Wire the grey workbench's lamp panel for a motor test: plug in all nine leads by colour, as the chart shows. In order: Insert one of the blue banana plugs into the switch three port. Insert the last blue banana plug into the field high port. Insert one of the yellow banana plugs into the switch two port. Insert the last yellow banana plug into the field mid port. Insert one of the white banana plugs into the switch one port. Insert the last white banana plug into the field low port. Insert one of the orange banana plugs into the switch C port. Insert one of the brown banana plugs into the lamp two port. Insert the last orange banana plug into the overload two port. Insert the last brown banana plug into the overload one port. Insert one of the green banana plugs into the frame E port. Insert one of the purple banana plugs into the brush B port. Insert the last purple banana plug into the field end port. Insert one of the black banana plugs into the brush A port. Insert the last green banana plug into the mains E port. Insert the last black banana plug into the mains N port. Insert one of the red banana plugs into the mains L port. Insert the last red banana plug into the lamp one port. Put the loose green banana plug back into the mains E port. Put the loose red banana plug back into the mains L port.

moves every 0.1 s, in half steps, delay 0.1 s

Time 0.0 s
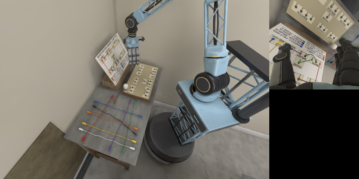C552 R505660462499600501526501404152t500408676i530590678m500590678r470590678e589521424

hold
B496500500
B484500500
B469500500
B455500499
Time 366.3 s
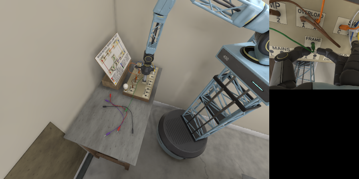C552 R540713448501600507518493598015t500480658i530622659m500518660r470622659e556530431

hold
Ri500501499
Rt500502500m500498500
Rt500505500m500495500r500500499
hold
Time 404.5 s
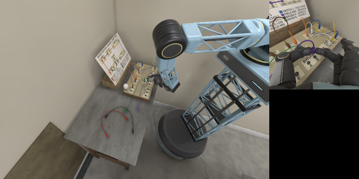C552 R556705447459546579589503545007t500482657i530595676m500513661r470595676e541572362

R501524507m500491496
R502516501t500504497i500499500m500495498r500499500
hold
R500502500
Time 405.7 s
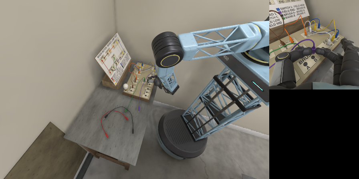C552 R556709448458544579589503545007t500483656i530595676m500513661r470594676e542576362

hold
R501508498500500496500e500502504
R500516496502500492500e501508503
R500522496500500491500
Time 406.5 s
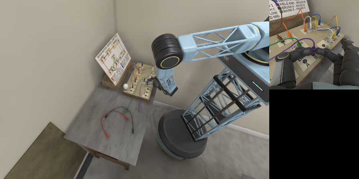C552 R556715448461546580589497545007t500483656i530595676m500513661r470595676e542579362

R500510500
hold
hold
Rm500493496
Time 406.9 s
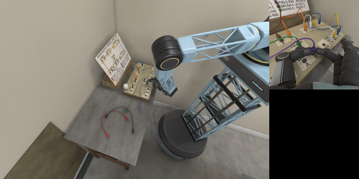C552 R556716448461546580589497545007t500483656i530595676m500513661r470595676e542581362

hold
hold
R500504500
R500510500
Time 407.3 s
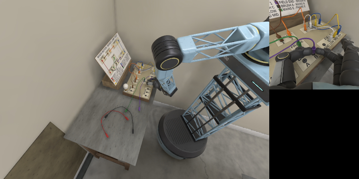C552 R556716448461546580589498545006t500483656i530595676m500513661r470595676e542581362

R501512498
R501512498t500504499m500492496
R501508498t500505498m500491495
Rm500493497
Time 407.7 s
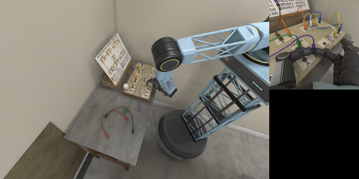C552 R556718447461546580589498545005t500483657i530595676m500511660r470595676e543582362

R500504500m500492496
Rt500506497m500491496
Rt500507496m500490495
Rt500508496m500488494
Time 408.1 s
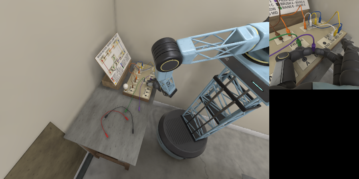C552 R556718447461546580589498545005t500483657i530595676m500511660r470595676e543583362

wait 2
R502502501
R503504499
R503508499
R503510499
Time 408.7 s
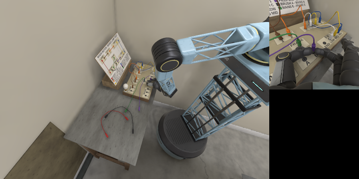C552 R557718447461546580589498545005t500483657i530595676m500511660r470595676e543583361

hold
hold
hold
hold
hold
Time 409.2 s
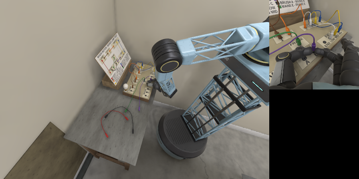C552 R557719447461546580589498545005t500483657i530595676m500511660r470595676e543584361

R500504500
R502506501
R502508501
R502508501
R500506500
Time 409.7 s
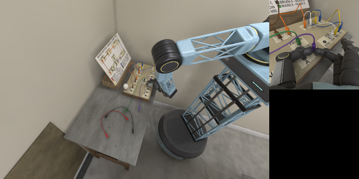C552 R557720447461546580589498545005t500483657i530595676m500511660r470595676e543585361

hold
hold
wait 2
R500500500t500504498m500494497
R502494501t500500501m500499500e499496506
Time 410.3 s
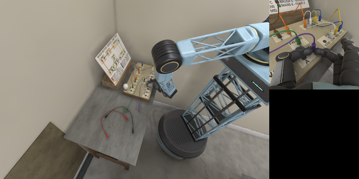C552 R557720447461546580589498545005t500483657i530595676m500511660r470595676e543585361

R498478504499500497500t500499500m500501500e495476509
R495462509498500495500e492454507
R491462513498500495500t500498499m500502500e492452512
R489474517498500495500m500502500e494462512
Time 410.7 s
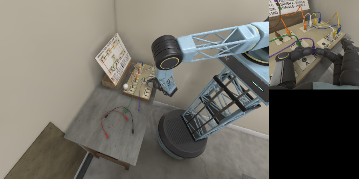C552 R556714448462547579589496546007t500482657i530595676m500513660r470595676e542578363

R493488514t500496500m500504500e497482505
Rt500498501i500514493m500505500r500514493e499494502
Rt500499501i500517491r500520489
Ri500521487r500523486
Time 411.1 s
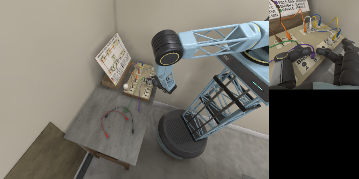C552 R555713450462548579589494546014t500479658i530605672m500517660r470606671e542575364

Ri500517487r500515489
Ri500511491r500510492
Ri500508493r500505496
Rr500503497
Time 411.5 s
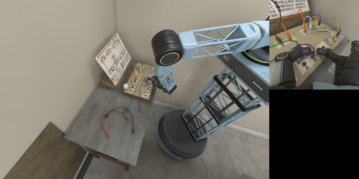C552 R555713450462548579589494546015t500480658i530621659m500518660r470620661e542576364

Rt500502500i500503497m500498500r500505495
Rt500505500m500495500r500503497
Rm500495500
R498500499t500504500m500495500
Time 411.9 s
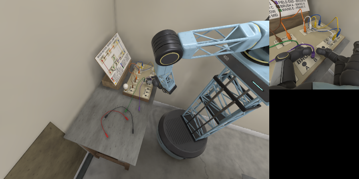C552 R555713450462548579589494546008t500483658i530624657m500514660r470624657e542576364

Rt500504500m500495500
Rt500504500m500495500
Rt500504500m500495500
Rt500502498i500500501m500495497
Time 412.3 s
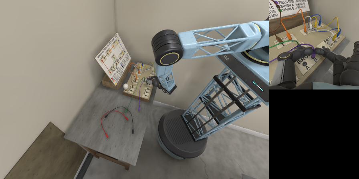C552 R555713449462548579589494546001t500486659i530624657m500511661r470624657e542575364

Rt500507495i500498503m500487492r500494505
Rt500511492i500493506m500481487r500493506
Rt500513492i500493506m500479486r500492506
Ri500492506m500480487r500492506
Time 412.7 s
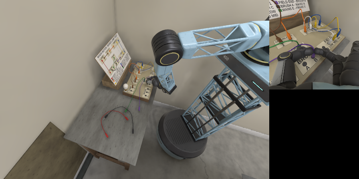C552 R555713450462548579589494546000t500487657i530619661m500508659r470618662e542575364

Rt500511494i500492506m500482489r500492506
R501504498t500507497i500492506m500488494r500492505
R501510498t500505498i500492505m500490495r500492505
R500514500t500506497i500492505m500489494r500492505
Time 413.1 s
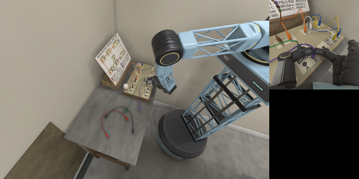C552 R555713449462548579589494546000t500487657i530611668m500509660r470608669e542576364

R500516500t500508496i500492505m500486492r500492505
R502518501t500509495i500492505m500484491r500492505
R503518499t500510494i500492504m500482489r500492504
R500514500t500512493m500480487
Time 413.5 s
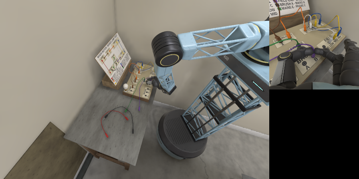C552 R555715450462548579589495546000t500487657i530601674m500509659r470599675e542578364

Rt500513493i500496502m500478486
Ri500496502r500497501
hold
hold
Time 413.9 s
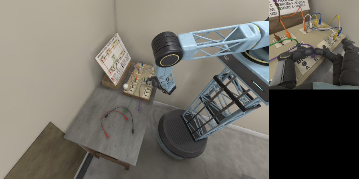C552 R555715450462548579589495546000t500488656i530596676m500509659r470595676e542578364

hold
hold
hold
hold
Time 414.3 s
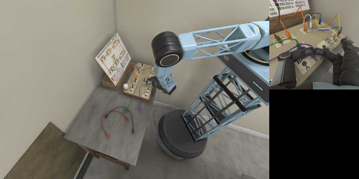C552 R555715450462548579589495546000t500488656i530595677m500509659r470594676e542578364

Rt500511494i500501499m500480488r500502499
R501510498t500504497i500511494m500490494r500512494
Rt500494501i500521487m500505499r500520489
Rt500489502i500522486m500512501r500523486
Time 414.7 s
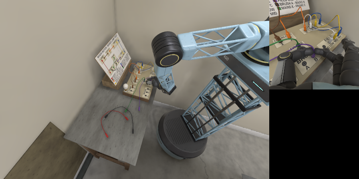C552 R555715450462549579589495546001t500486656i530604671m500510659r470604671e542578364

Rt500488503i500516489m500514502r500519487
Rt500489502i500510492m500512501r500513490
Rt500496500i500507495m500504500
Ri500505496
